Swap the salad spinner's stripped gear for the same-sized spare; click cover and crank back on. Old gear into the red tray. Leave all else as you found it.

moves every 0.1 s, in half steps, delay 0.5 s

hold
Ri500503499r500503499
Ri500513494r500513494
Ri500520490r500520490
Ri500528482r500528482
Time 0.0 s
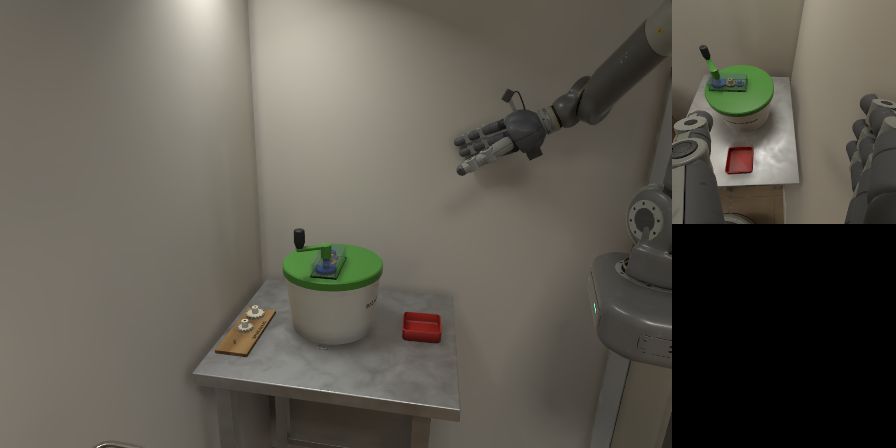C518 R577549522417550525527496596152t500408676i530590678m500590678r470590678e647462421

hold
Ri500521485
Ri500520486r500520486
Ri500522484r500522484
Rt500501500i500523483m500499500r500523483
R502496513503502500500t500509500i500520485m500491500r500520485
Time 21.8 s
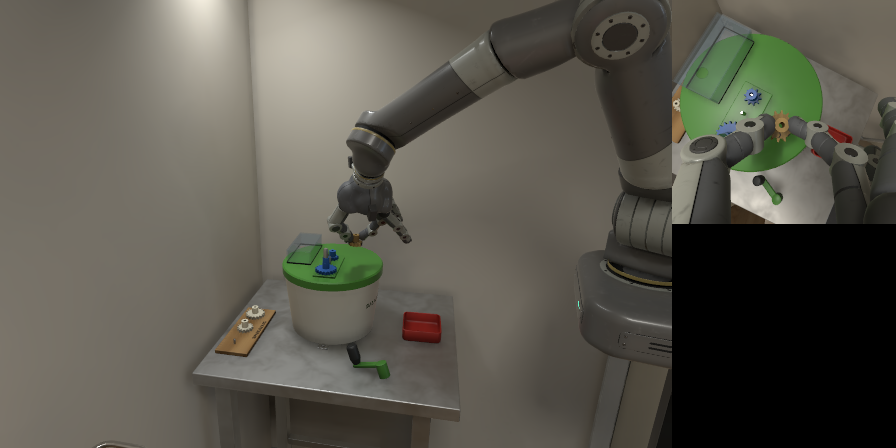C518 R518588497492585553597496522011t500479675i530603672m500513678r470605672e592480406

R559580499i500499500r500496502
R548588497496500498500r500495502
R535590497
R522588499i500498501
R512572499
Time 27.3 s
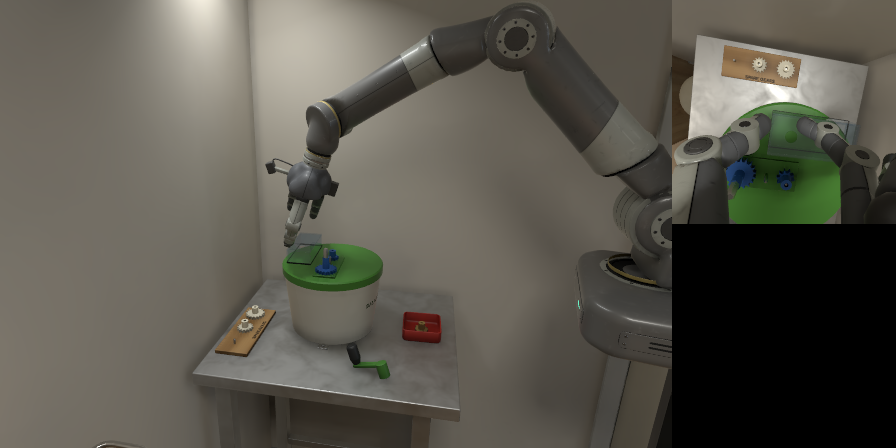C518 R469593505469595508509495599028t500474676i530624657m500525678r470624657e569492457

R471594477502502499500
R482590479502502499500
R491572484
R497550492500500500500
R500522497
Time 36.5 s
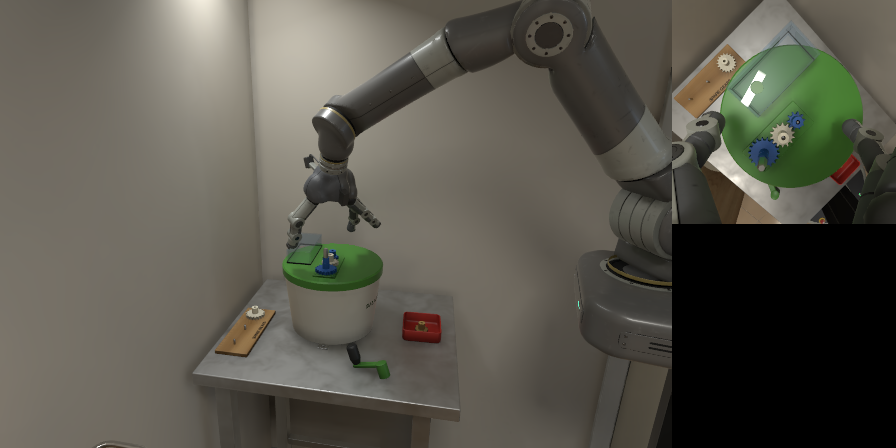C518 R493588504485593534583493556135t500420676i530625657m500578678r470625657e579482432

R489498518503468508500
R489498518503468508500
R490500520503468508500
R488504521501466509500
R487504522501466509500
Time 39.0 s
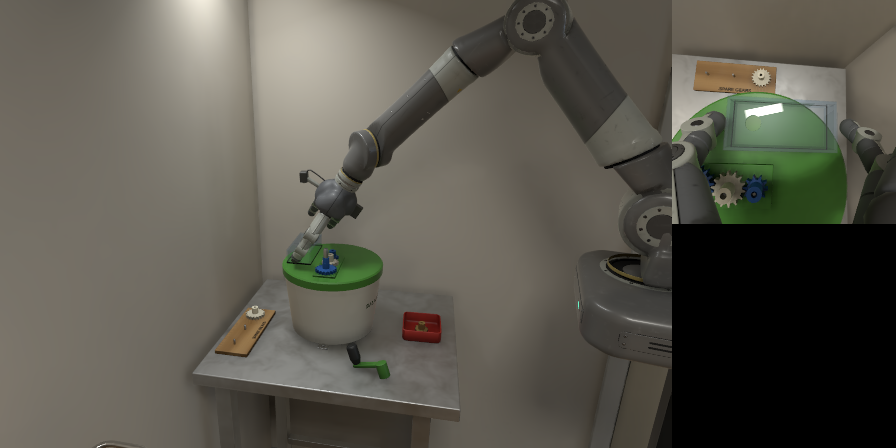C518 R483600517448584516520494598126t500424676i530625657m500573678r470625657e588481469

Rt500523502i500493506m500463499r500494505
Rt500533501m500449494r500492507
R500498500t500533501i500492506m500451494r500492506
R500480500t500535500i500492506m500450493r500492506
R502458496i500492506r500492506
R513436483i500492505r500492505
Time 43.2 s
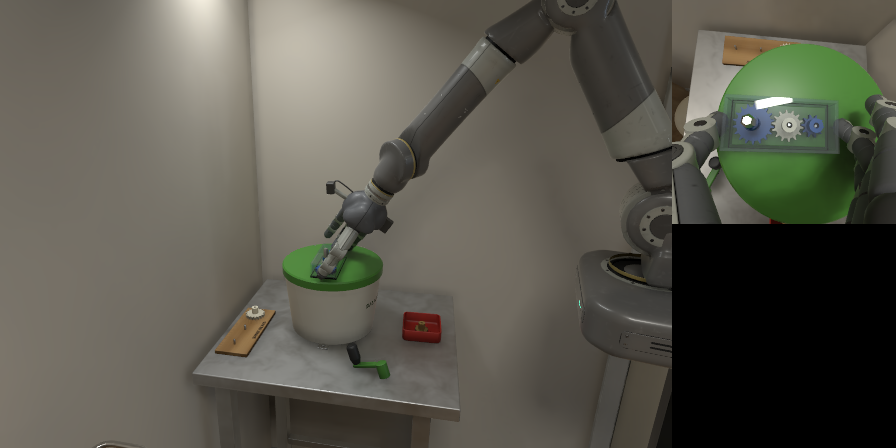C518 R498600497447583516520494598116t500427676i530595677m500566678r470598675e598472460

hold
R500500500t500517502m500474500
R500498500t500501500m500500501
Rt500499500m500501500
R500496500t500498500m500503500
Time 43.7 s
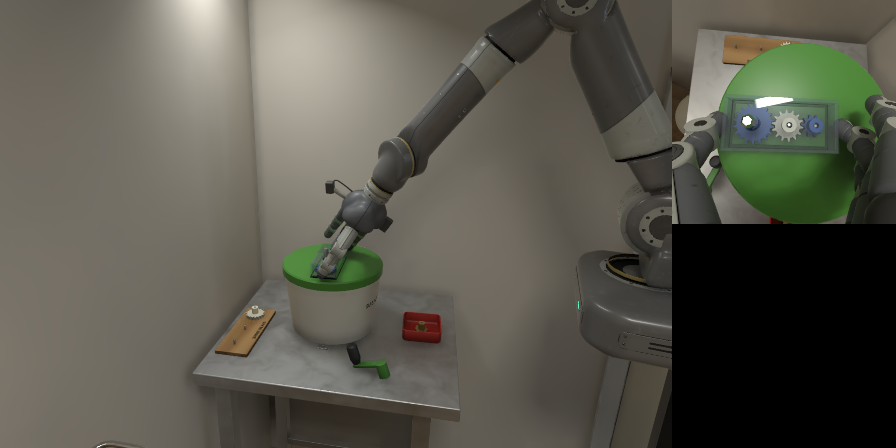C518 R498600497448584516521494598116t500427676i530595677m500566678r470598675e598472458

R500482500t500497500m500503500
R502466499t500497500m500503500
R507464490t500497501
R513472478500502497500t500499501i500513493m500505500r500512493
R529484454499506491500t500501500i500519490m500505500r500516490e523484454
R541492428497510490500t500501500i500528481m500495500r500525482e531482450
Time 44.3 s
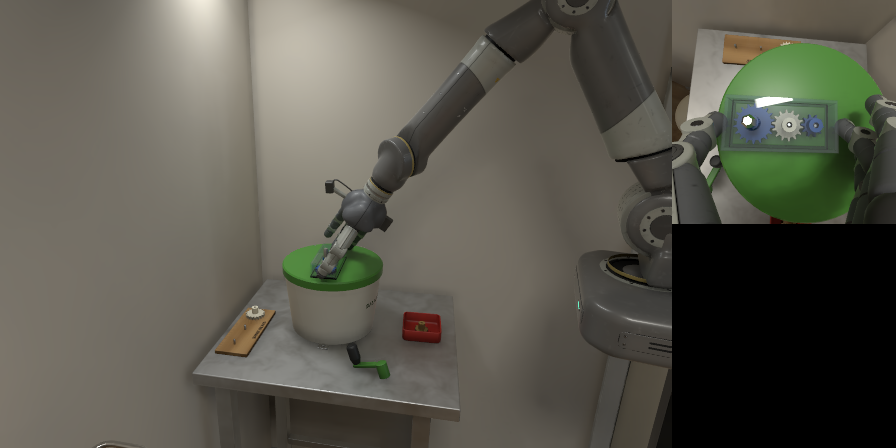C518 R498599497448584516521494598123t500424676i530595677m500570678r470598675e599471457

R551504418496512488500t500507500m500489500e532484452
R552514412494512485500m500489500e526490461
R551530413494514482500t500506500m500488500e512494466
R550542416494514482500t500504500m500488500
R545558423493514483500t500506500m500488500
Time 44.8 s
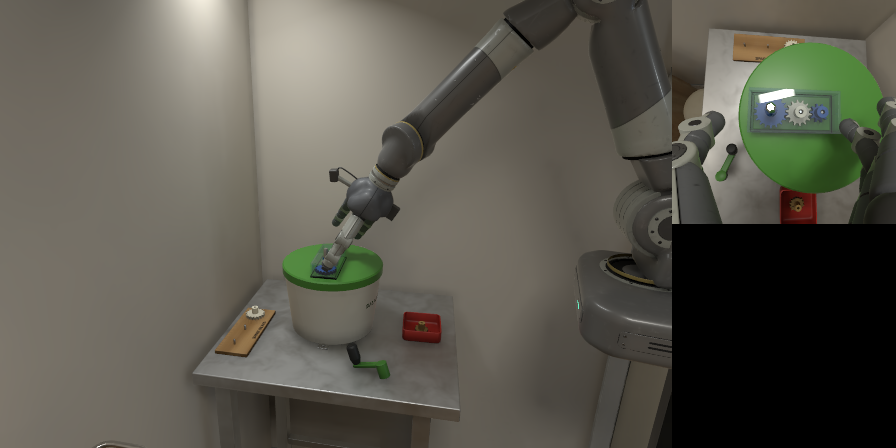C518 R504592487453586517524494597129t500422676i530614666m500574678r470613666e606467447

R539570432493514483500t500509500m500488500
R532584445493512483500t500511500m500488500
R524592458492512486500t500511500m500488500
R516594474493510488500t500510500m500488500
R508590484495508489500t500510500m500488500
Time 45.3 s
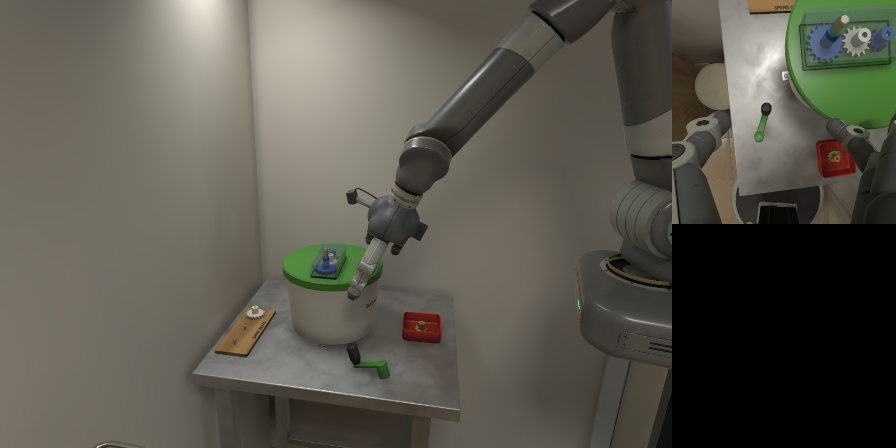C518 R519601464468593517536495593103t500429676i530620661m500555678r470624657e608466438

R504572492495506494500t500510500m500488500
R502548499498504497500t500509500m500495500
R500520500t500511500m500495500
R502504499t500512500
Rt500512499
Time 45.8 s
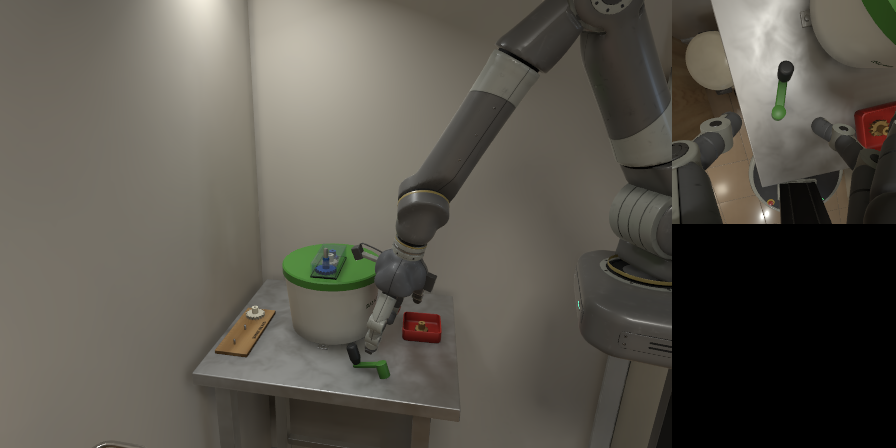C518 R525626454482597515545495589072t500443676i530620661m500538678r470625657e588475432

Rt500512499
Rt500503499m500495499r500500501
Rt500511497i500502498m500481494r500496504
Rt500505500i500505495m500501500r500500501
R500502500m500501501
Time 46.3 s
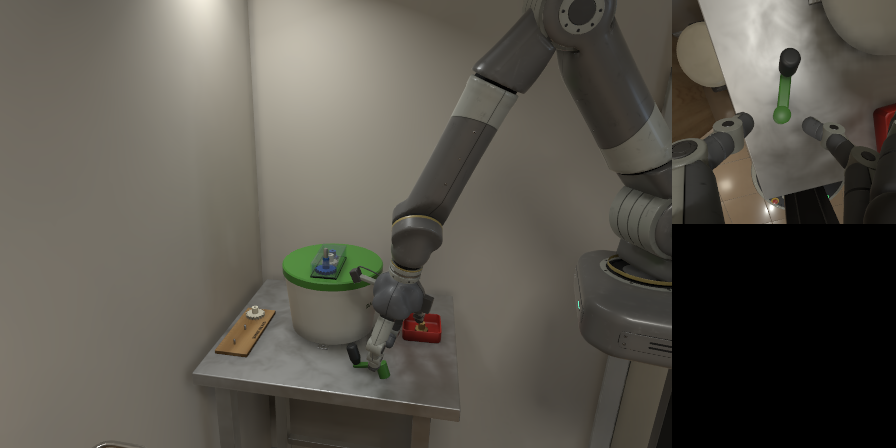C518 R525633453484598514547495588049t500457676i530620661m500530678r470625657e583479432

R500514500t500502501i500506495m500501503
R500526500t500503501m500497501
R503532500498502501500t500504500m500496500
R503532500t500504500m500495500
R501528502500500500500t500505500m500495500
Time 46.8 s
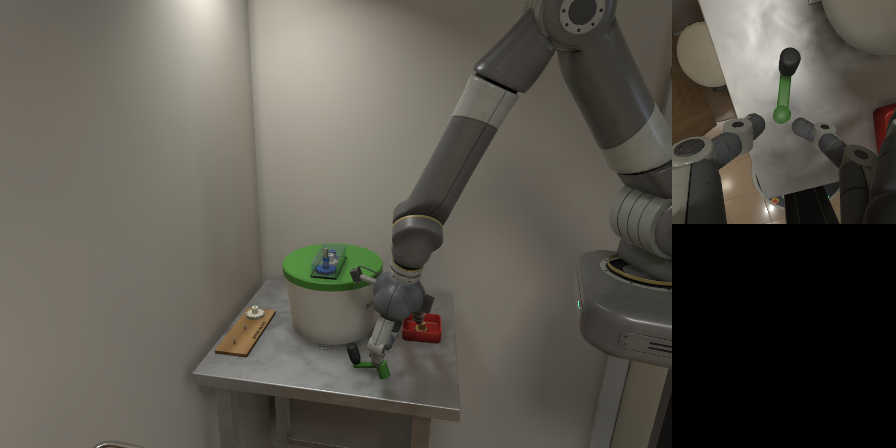C518 R525633453484598514547495588034t500467675i530619662m500524677r470624658e583479432

R499524498m500495500
R500516500t500504500m500495500
Rt500504499m500491497
Rt500515495i500497503m500476489r500498502
Rt500525490i500493506m500463479r500494505
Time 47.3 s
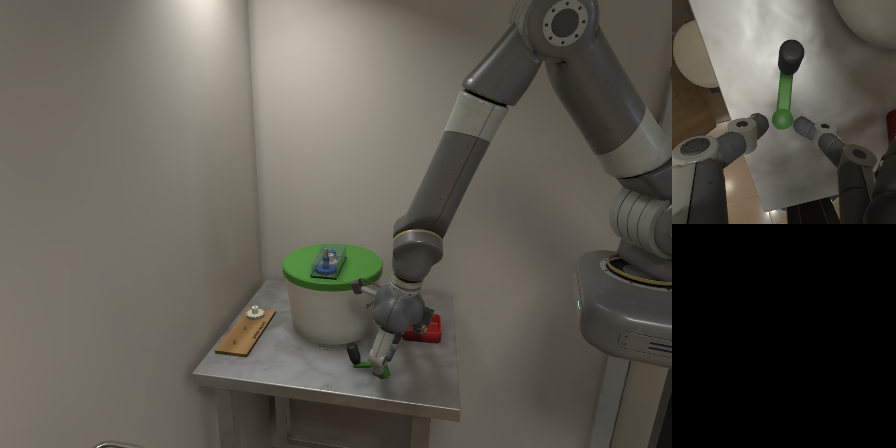C518 R525641454484598514547496588024t500472676i530624657m500519678r470623658e576483432

Rt500528488i500491508m500461477r500491507
R502500499t500528488i500492507m500461478r500490507
Ri500492506r500493505
Ri500493505r500497502
R500496500i500494504
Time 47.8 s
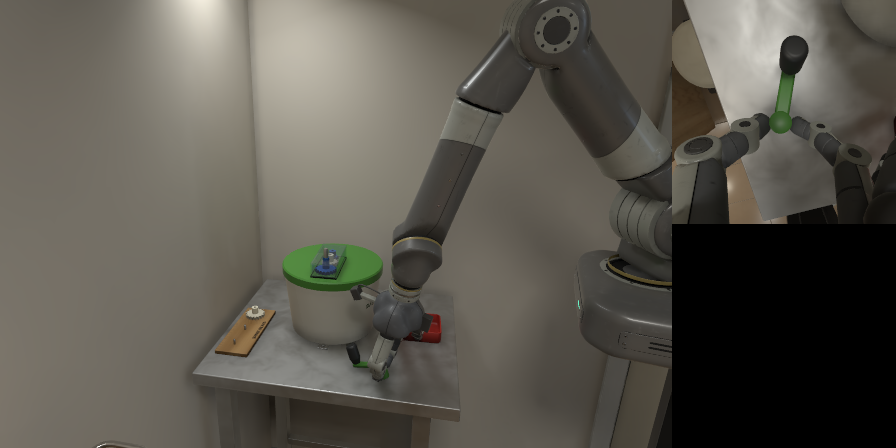C518 R525643454484598514547496588018t500474676i530622660m500515677r470621660e575485432

R500482500i500494504
R500462500
R498442501i500496503r500503498
R498426504
R495412506
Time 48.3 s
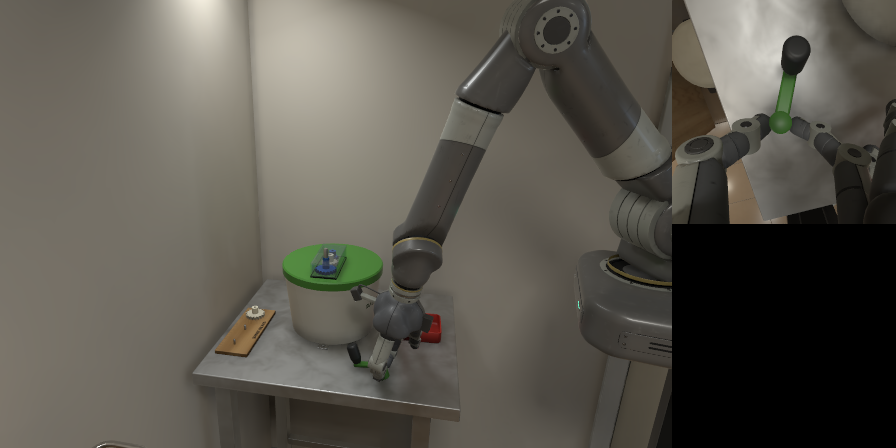C518 R525642453484598514547496588017t500475675i530610669m500515677r470606672e575485432

R493402510i500502499
R487400517
R482402523500498500500
R477412527502490503500
R477422529505480506500
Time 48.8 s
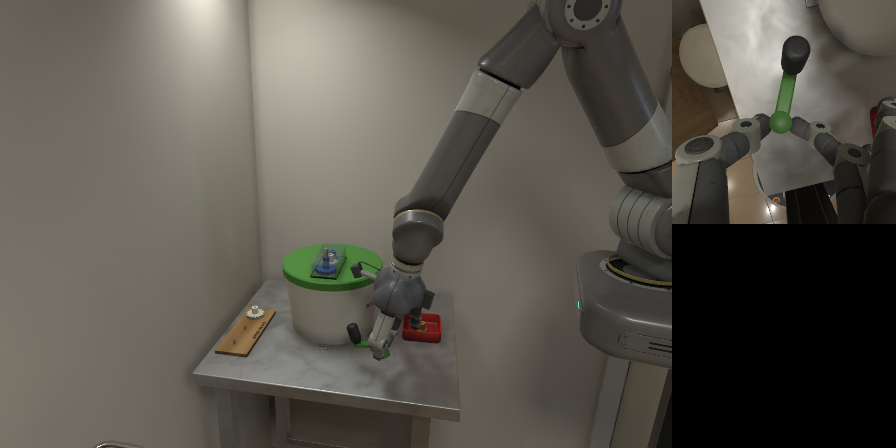C518 R525625454483598514547496588017t500475675i530605672m500515677r470605672e589475433

R476434532505472511500
R476444535505470514500
R475454538505470514500
R473460537503468515500
R471466538502468513500
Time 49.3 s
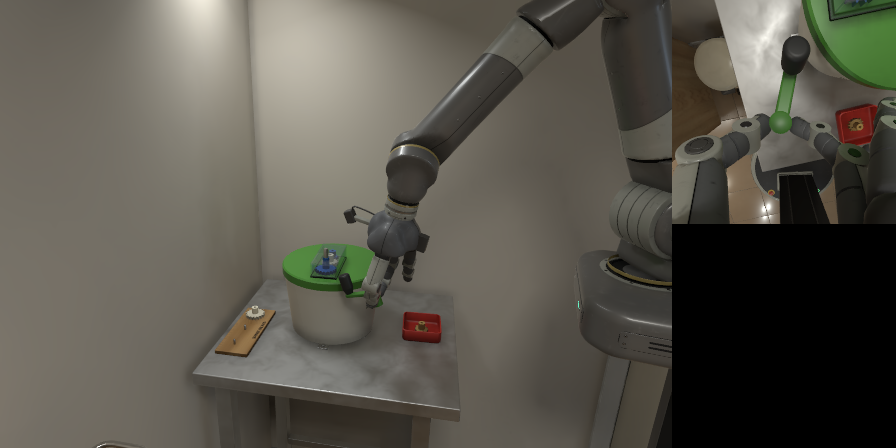C518 R520600460479597514540496591017t500475675i530606672m500515677r470606672e606467437

R469470542501468514500
R469474545501468514500
R470480547501468514500
R467486546499470516500
R464492549498470514500
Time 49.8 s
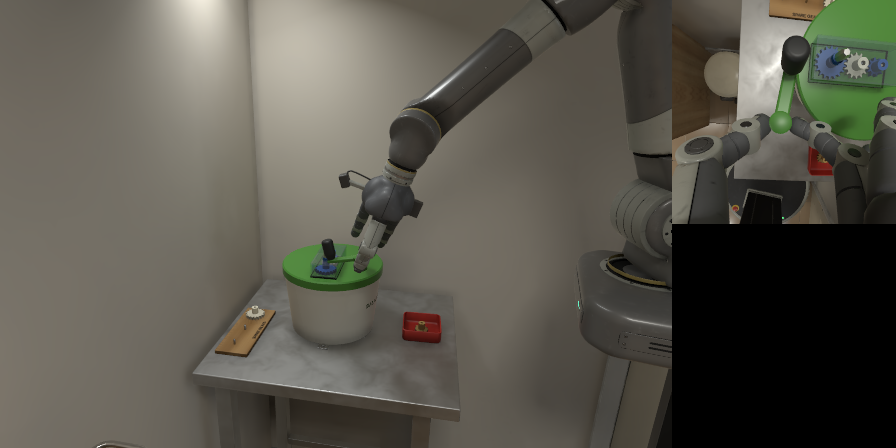C518 R512587470464593509512495599017t500475675i530606672m500515677r470606672e614464442

R462498553498470514500
R462506550497474512500
R474514536497482510500
R487520517499490506500
R496514505500496503500
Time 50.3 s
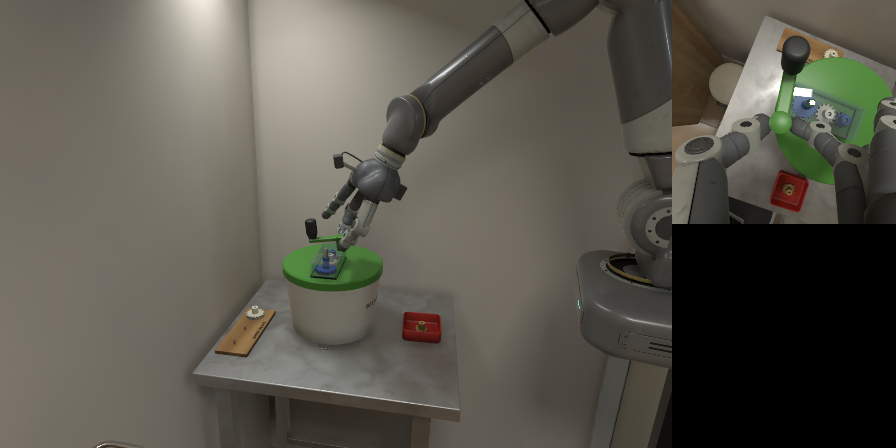C518 R503582483451587496483495598017t500475675i530606672m500515677r470606672e610466451

hold
hold
R500508500501500502500
R500516500
R500520500498500501500
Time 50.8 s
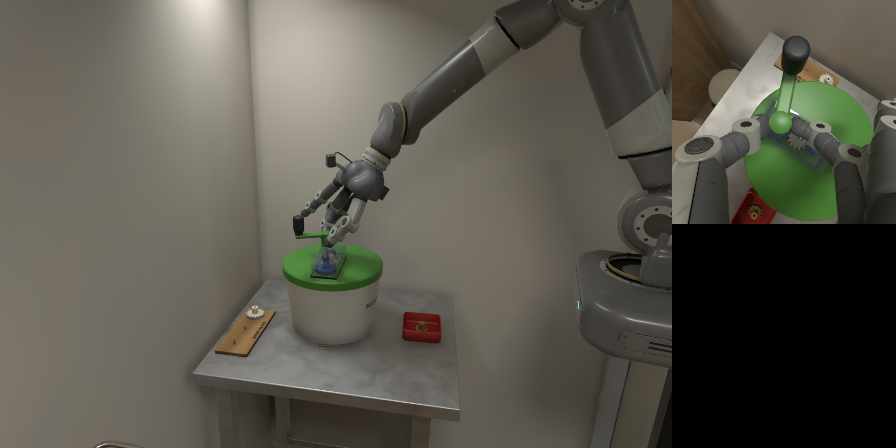C518 R497585491447584486468496595017t500475675i530606672m500515677r470606672e604470461

R500518500
R500520500t500528488m500462479
R500520500
R500522500
R500522500
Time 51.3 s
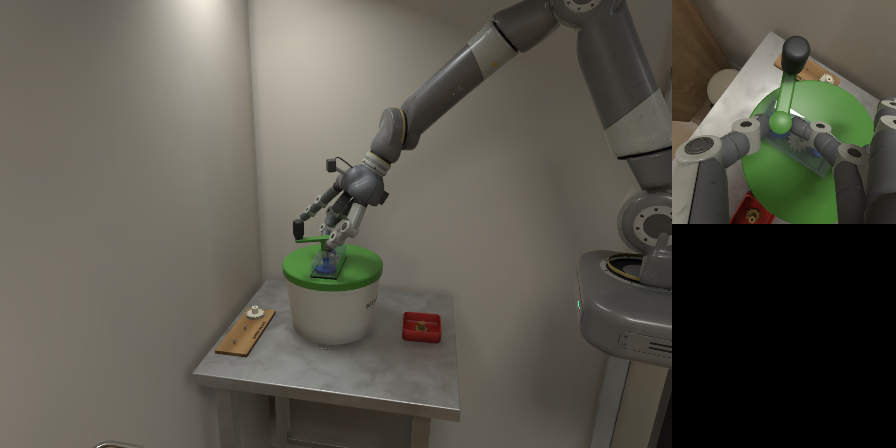C518 R496588490446583486468495595017t500475675i530606672m500515677r470606672e603471462

R502530499
R502538499t500526489m500461478
R500538500
R500532500
R499516498
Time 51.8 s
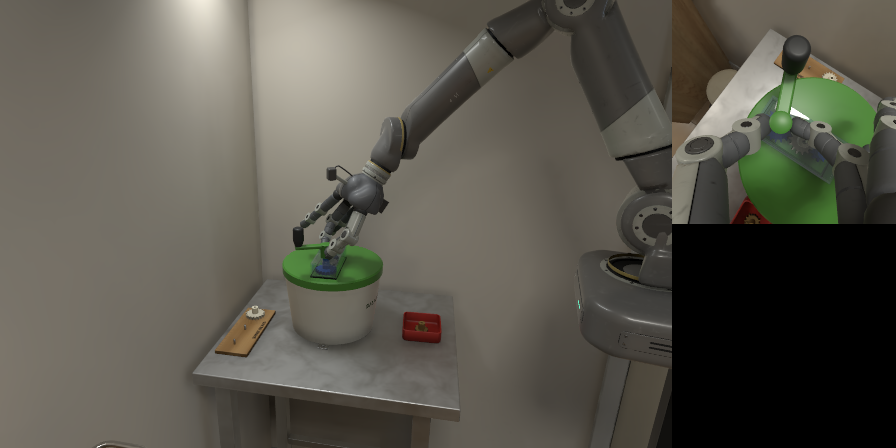C518 R496592491445582486468495595017t500475675i530606672m500516677r470606672e601472465

R499500498
R499498498
hold
hold
hold
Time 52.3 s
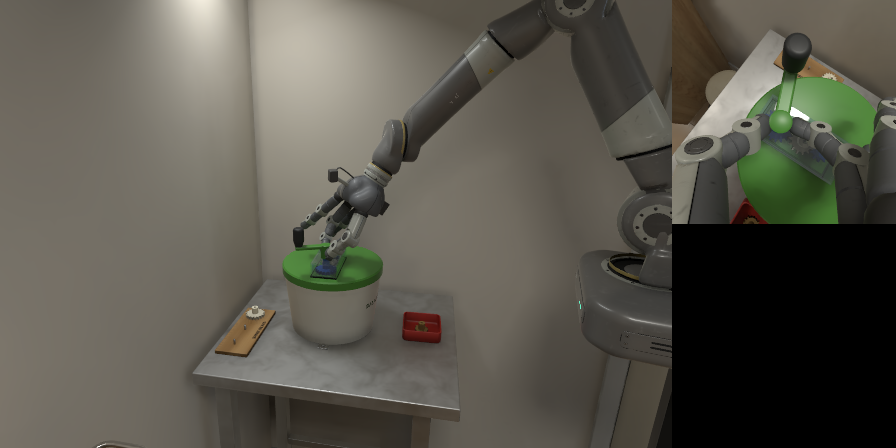C518 R497592491445582486468495595017t500475675i530606672m500515676r470606672e601472465

Rt500514495i500501499m500479491r500501499
R500498500t500500499i500501500m500499500r500501500
Rt500498500m500501500
R500496500t500497500i500501499m500502500r500502499
R502480499t500497500m500503500
R506462501t500500499m500500499r500499501
R522442506t500492500i500506496m500512500r500506496
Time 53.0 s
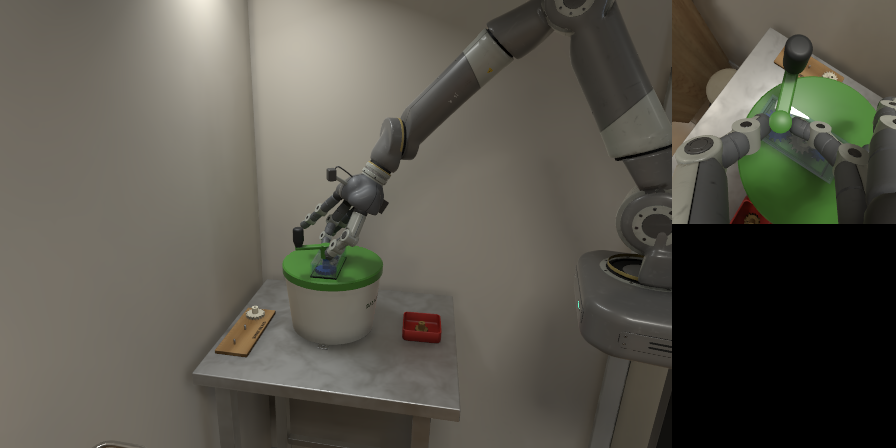C518 R496592491446583486468495595018t500474675i530605672m500516677r470604673e601472464

R541428515t500483501i500513491m500521501r500510493
R560424521t500485501i500514490r500512491
R565432522t500491501i500511491m500513501r500507495
R553450518t500497500i500507494m500506500r500505496
R534466512i500505496r500505496
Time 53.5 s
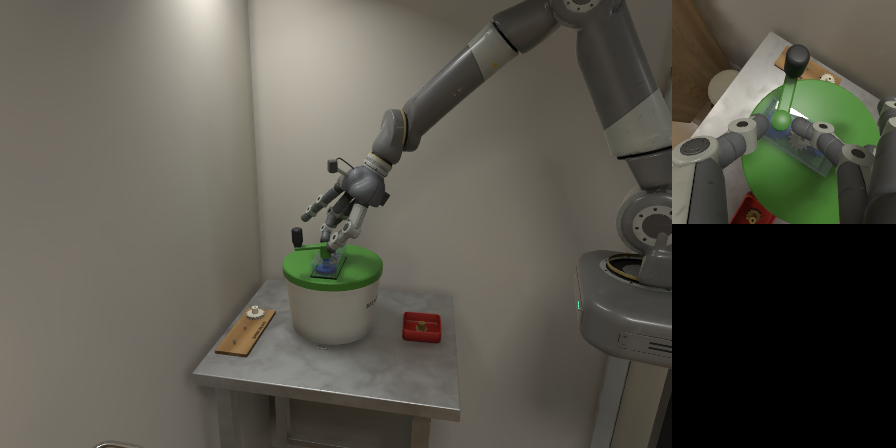C518 R498584491446583486468495595026t500471675i530606671m500520677r470606671e606469461

R516484505r500506495
Ri500505496r500506494
Rr500505495
hold
R500500500i500501499r500505496
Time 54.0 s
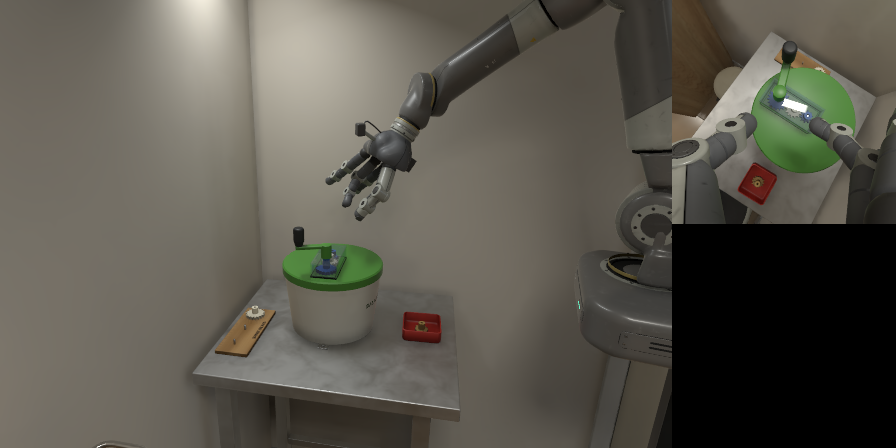C518 R513568496445583486469495595059t500457676i530620661m500540678r470618663e620464453

Ri500502498
hold
hold
Ri500503497
hold
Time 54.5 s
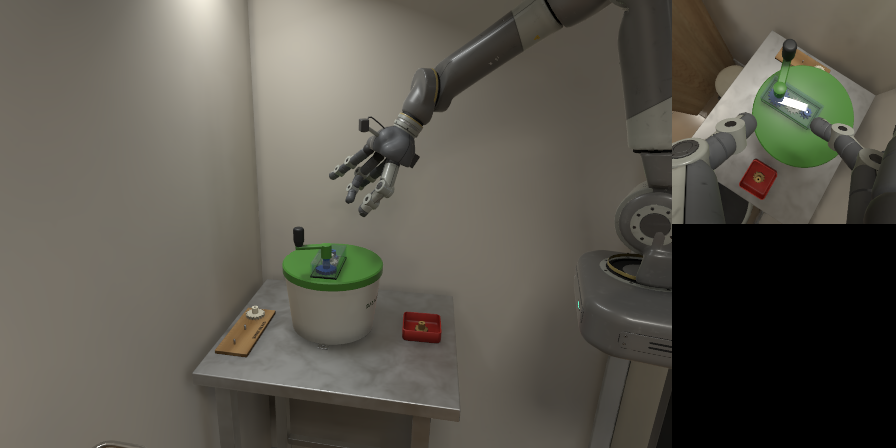C518 R513567496446583486468496595060t500457676i530623659m500540678r470620661e620464453

hold
hold
hold
hold
hold
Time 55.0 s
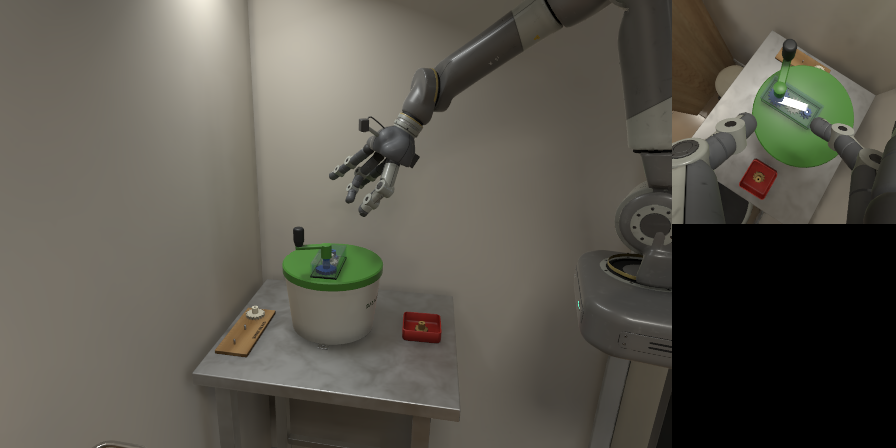C518 R513567496446583486468496595060t500457676i530622659m500540678r470623658e620464453

hold
hold
hold
hold
hold
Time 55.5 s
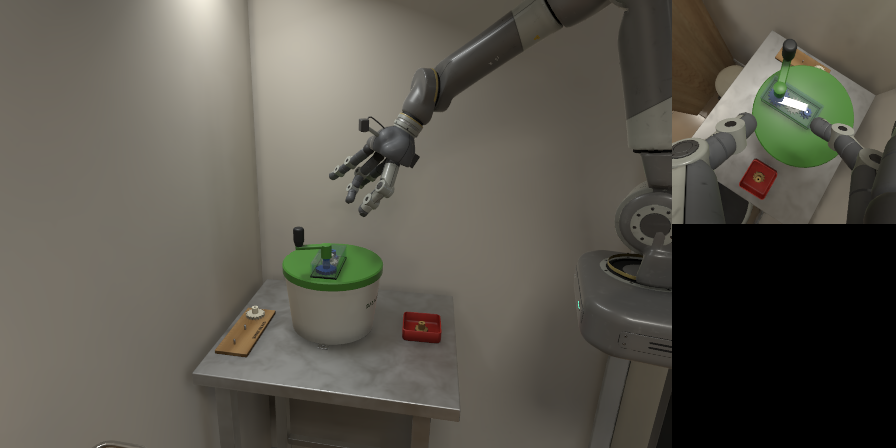C518 R513567496446583486468496595060t500457676i530622659m500540678r470623658e620464453

done
